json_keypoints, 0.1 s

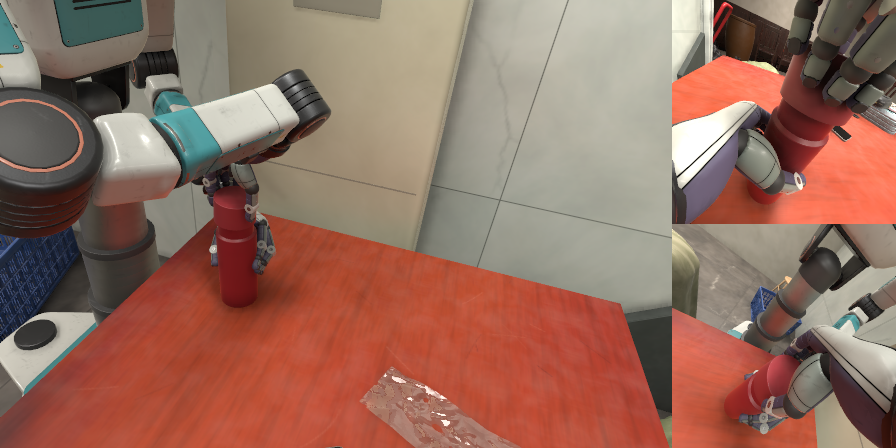R 277 -29 208, -4 0 -100, -97 24 4, 60, tips 15 6 124, 21 79 123, 4 81 123, -13 77 119, -27 71 107. L 289 -28 90, 17 -84 -52, -98 -20 1, 58, tips 15 -8 123, 21 -80 123, 4 -81 123, -12 -82 119, -27 -77 107. Camera 598 -579 594, -20 81 -55, 95 30 9
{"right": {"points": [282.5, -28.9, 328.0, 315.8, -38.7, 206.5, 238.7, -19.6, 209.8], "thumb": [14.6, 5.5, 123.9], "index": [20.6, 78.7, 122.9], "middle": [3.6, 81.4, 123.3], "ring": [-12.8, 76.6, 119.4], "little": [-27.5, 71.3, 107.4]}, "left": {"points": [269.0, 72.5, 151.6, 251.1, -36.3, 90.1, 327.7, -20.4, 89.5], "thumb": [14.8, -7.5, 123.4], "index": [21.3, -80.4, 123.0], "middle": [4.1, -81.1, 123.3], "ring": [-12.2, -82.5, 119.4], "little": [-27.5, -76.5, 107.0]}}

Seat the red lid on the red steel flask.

{"right": {"points": [277.0, -28.0, 322.7, 308.4, -37.3, 202.9, 245.9, -21.7, 202.6], "thumb": [16.0, 52.5, 107.9], "index": [20.1, 46.1, 114.9], "middle": [4.7, 59.6, 117.7], "ring": [-12.3, 68.8, 118.2]}, "left": {"points": [268.6, 72.5, 150.4, 257.8, -34.7, 88.8, 320.0, -21.9, 88.2], "thumb": [14.5, -53.4, 108.5], "index": [20.6, -55.1, 119.2], "middle": [4.4, -60.6, 118.3], "ring": [-12.3, -73.0, 118.6], "little": [-27.5, -76.2, 107.0]}}
